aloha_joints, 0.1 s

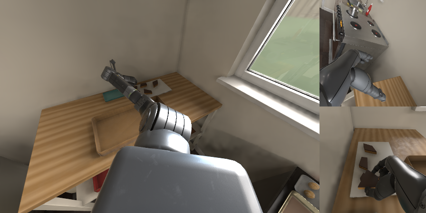R joints 28 48 14 66 -17 -108 129, 322 -762 81, 16 -51 -84, -95 -30 0, 25, tips 15 20 124, 15 75 125, 6 45 62, -10 42 56, -22 42 51. L joints 50 27 -40 139 20 -93 126, 441 32 301, 46 -81 -36, -84 -53 12, 96, tips 15 12 123, 21 -106 124, 4 -106 125, -13 -107 122, -28 -104 102. Torso joints 315. Base. Head -82 45. Camera 15 -83 559, 8 -70 -71, -99 -14 3
[0.880, 0.469, -0.694, 2.434, 0.353, -1.621, 2.194, 1.00, 0.015, 0.012, 0.123, 0.021, -0.106, 0.124, 0.004, -0.106, 0.125, -0.013, -0.107, 0.122, -0.028, -0.104, 0.102, 0.495, 0.835, 0.246, 1.158, -0.291, -1.891, 2.246, 0.26, 0.015, 0.020, 0.124, 0.015, 0.075, 0.125, 0.006, 0.045, 0.062, -0.010, 0.042, 0.056, -0.022, 0.042, 0.051, 0.315, 0.000, 0.000, 0.000, -1.432, 0.784]

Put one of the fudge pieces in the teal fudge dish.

[0.880, 0.470, -0.693, 2.434, 0.354, -1.620, 2.194, 1.00, 0.015, 0.012, 0.123, 0.021, -0.106, 0.124, 0.004, -0.106, 0.125, -0.013, -0.107, 0.122, -0.028, -0.104, 0.102, 0.598, 0.789, 0.145, 1.117, -0.309, -1.818, 2.201, 0.10, 0.016, 0.034, 0.121, 0.017, 0.061, 0.123, 0.006, 0.045, 0.062, -0.010, 0.043, 0.056, -0.021, 0.041, 0.051, 0.315, 0.000, 0.000, 0.000, -1.432, 0.784]
